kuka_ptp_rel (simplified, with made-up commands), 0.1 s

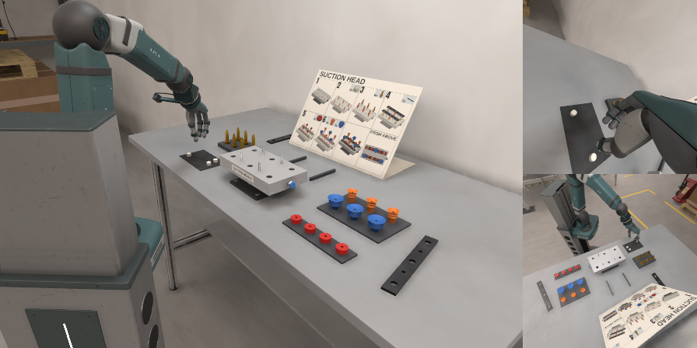R joints 17 1 121 22 0, 519 -124 100, -1 0 -100, 96 -28 0, 25, tips 15 27 124, 23 67 125, 6 67 125. Torso joints 480. Base. Camera -639 -385 511, 90 4 -43, 4 -100 -1

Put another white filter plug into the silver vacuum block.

PTP_REL {A1 -1.85, A2 2.60, A3 -1.01, A4 -1.66, A5 -0.04}
GRIP(25.8)
